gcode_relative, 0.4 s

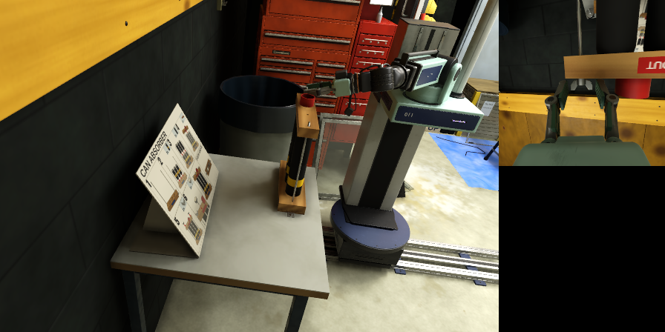R 394 -514 337, -16 -93 -34, 99 -17 0, 48. Camera 1521 -625 731, -84 -5 -54, -12 99 9

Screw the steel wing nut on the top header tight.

G91 G1 X-1.2 Y-3.3 Z13.7 A13.8 B-20.3 C-13.0 S42.1
